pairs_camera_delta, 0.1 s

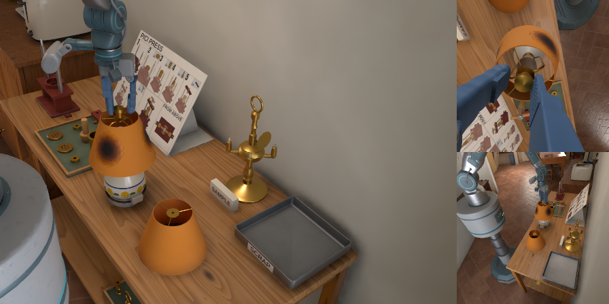R -297 -114 1204, -7 80 59, -99 -1 -11, 34. Base. Camera 948, 7 -80 -59

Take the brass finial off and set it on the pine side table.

position x=+0 y=+0 z=+0 rotation rx=+0.1 ry=-0.1 rz=-0.3 grip=-31 | base forward=+0 left=+0 turn_left=+0.0
